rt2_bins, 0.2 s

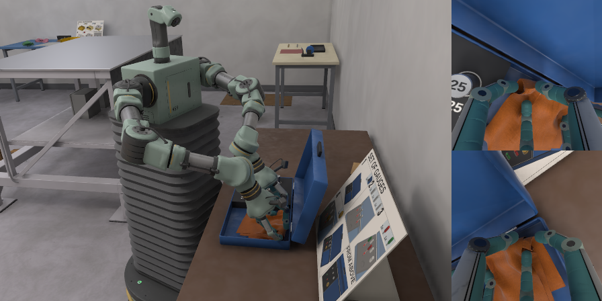R 658 -262 43, 42 28 -86, -51 -72 -48, 31, tips 0 -23 147, 20 11 147, -21 12 147. L 606 -149 43, 50 9 -86, 86 -16 48, 31, tips 0 24 147, 20 -12 147, -20 -12 147. Base. Camera 1071 -1143 735, -51 76 -40, 84 54 -4

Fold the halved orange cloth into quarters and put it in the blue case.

0 124 119 143 125 136 128 199 128 128 128 128 128 128 128 128 128 123 133 143 126 136 128 200 128 128 128 128 128 128 128 128 128 128 128 128
